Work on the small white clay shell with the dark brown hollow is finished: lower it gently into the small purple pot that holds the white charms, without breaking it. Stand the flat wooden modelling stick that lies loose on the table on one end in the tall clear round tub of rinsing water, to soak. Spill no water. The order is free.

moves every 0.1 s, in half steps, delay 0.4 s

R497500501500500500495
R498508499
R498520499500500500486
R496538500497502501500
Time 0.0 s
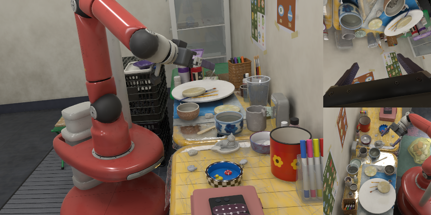C522 R519563502562546563431494572110e431509533

R492558499495506502480
R490580498492508505500
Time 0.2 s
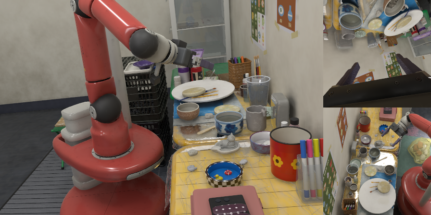C522 R519563502562547563431494572105e431509533

R487598495488512508473
R485606494486514508500
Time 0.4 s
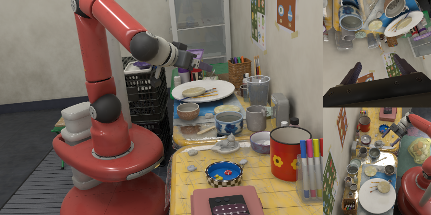C522 R519565502562547563431494572091e431509532

R485610494486514510479
R491608496488514510500
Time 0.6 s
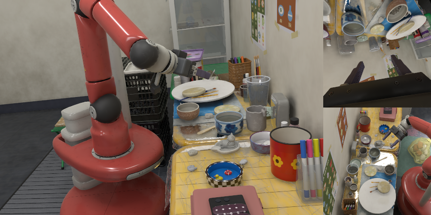C522 R518575502563550559434495575071e432509532

R496600500488512510500
R499582502490508509500
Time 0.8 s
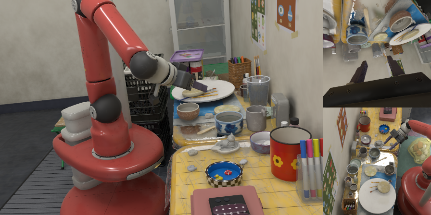C522 R517587502565555553438497578050e432509531

R503562503494506504500
R504544506
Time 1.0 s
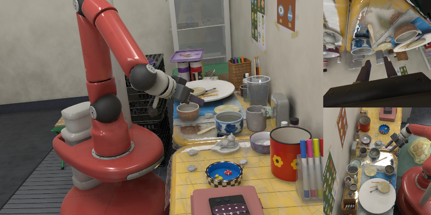C522 R516599501565559547442498582036e435509528

R504526506
R503514503499500502500
